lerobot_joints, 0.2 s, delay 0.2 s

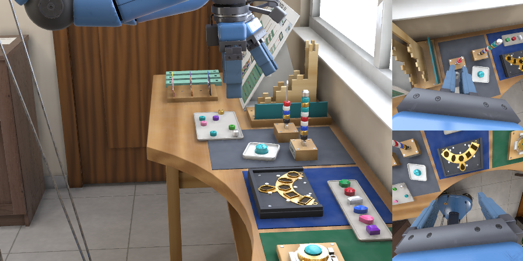R joints -24 30 76 0 -105 -172, 567 -2 227, 1 1 -100, 28 -96 0, 94. L joints 17 8 92 12 -71 157, 589 328 174, 53 -4 -84, -9 -100 0, 15. Torso joints 831. Base. Camera 804 -1115 553, -25 90 -35, 97 26 -3
{"right_j1.pos": -23.7, "right_j2.pos": 29.7, "right_j3.pos": 76.5, "right_j4.pos": 0.1, "right_j5.pos": -105.2, "right_j6.pos": -172.5, "right_grip.pos": 100, "left_j1.pos": 17.4, "left_j2.pos": 8.4, "left_j3.pos": 92.2, "left_j4.pos": 12.4, "left_j5.pos": -70.6, "left_j6.pos": 156.7, "left_grip.pos": 16, "t1.pos": 830.5, "forward.pos": 0.0, "left.pos": 0.0, "turn_left.pos": 0.0}

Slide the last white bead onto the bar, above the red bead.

{"right_j1.pos": -23.7, "right_j2.pos": 29.8, "right_j3.pos": 76.4, "right_j4.pos": 0.1, "right_j5.pos": -105.2, "right_j6.pos": -172.5, "right_grip.pos": 100, "left_j1.pos": 15.9, "left_j2.pos": 10.1, "left_j3.pos": 91.3, "left_j4.pos": 11.6, "left_j5.pos": -71.0, "left_j6.pos": 158.3, "left_grip.pos": 0, "t1.pos": 830.5, "forward.pos": 0.0, "left.pos": 0.0, "turn_left.pos": 0.0}
